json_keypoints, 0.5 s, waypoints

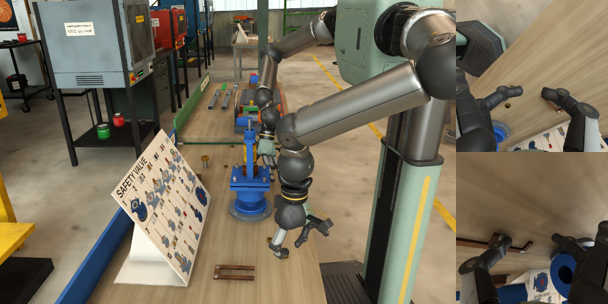R 394 -110 803, 22 33 -92, -49 85 18, 66, tips 0 -43 141, 23 102 129, 0 41 143, -23 100 132. L 402 403 874, 0 -1 -100, 82 58 -1, 27, tips 0 24 129, 23 -103 129, 0 -21 131, -23 -102 130. Base. Camera 586 1058 1434, -6 -91 -40, -100 8 -4
{"right": {"points": [366.7, -149.3, 913.1, 414.7, -147.0, 795.0, 372.7, -73.4, 810.8], "thumb": [0.0, -43.0, 140.9], "index": [23.0, 102.2, 129.3], "middle": [0.0, 40.8, 142.8], "ring": [-23.0, 99.6, 131.9]}, "left": {"points": [401.8, 403.7, 994.2, 420.9, 416.6, 874.1, 382.2, 389.2, 874.3], "thumb": [0.0, 23.6, 128.9], "index": [23.0, -102.9, 128.8], "middle": [0.0, -21.4, 130.7], "ring": [-23.0, -101.6, 130.1]}, "base": [0.0, 0.0, 0.000]}

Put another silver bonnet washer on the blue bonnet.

{"right": {"points": [337.0, -144.5, 912.6, 384.3, -141.5, 794.5, 342.9, -68.9, 810.4], "thumb": [0.0, -42.4, 141.0], "index": [23.0, 102.1, 129.3], "middle": [0.0, 40.8, 142.9], "ring": [-23.0, 103.6, 128.0]}, "left": {"points": [401.6, 403.5, 994.2, 420.7, 416.5, 874.1, 382.0, 389.1, 874.3], "thumb": [0.0, 24.0, 129.2], "index": [23.0, -102.5, 129.1], "middle": [0.0, -20.9, 130.6], "ring": [-23.0, -103.0, 129.0]}, "base": [0.0, -0.1, 0.000]}
